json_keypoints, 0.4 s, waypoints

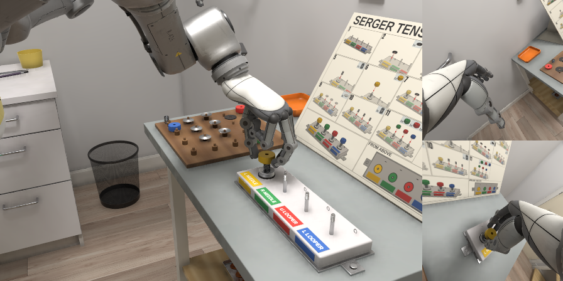R 625 -262 887, 0 0 -100, 63 -78 0, 30, tips 15 27 134, 27 72 136, 6 74 135, -11 46 60. L 583 339 1087, 0 0 -100, -100 0 0, 104, tips 9 10 133, 25 -112 135, 6 -113 135, -11 -113 131. Base. Camera 381 -900 1222, 20 89 -41, 97 -24 -4
{"right": {"points": [625.3, -262.3, 1006.5, 609.1, -243.0, 886.6, 640.3, -281.8, 886.5], "thumb": [14.7, 27.1, 134.2], "index": [26.5, 72.4, 135.6], "middle": [6.4, 74.1, 135.5], "ring": [-10.7, 46.2, 60.0]}, "left": {"points": [583.4, 339.5, 1207.1, 521.2, 339.0, 1087.3, 644.9, 339.1, 1087.0], "thumb": [8.8, 10.0, 133.1], "index": [24.9, -112.4, 134.9], "middle": [6.5, -112.6, 135.3], "ring": [-11.3, -113.3, 131.3]}, "base": [0.0, 0.0, 0.000]}

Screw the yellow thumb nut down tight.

{"right": {"points": [624.6, -264.1, 1006.7, 599.6, -264.9, 886.7, 649.9, -263.0, 886.8], "thumb": [14.2, 27.3, 134.1], "index": [25.5, 73.9, 135.6], "middle": [6.4, 74.2, 135.4], "ring": [-10.6, 43.0, 70.5]}, "left": {"points": [584.2, 338.9, 1206.7, 522.1, 338.7, 1086.8, 645.8, 338.8, 1086.6]}, "base": [0.0, -0.1, 0.000]}
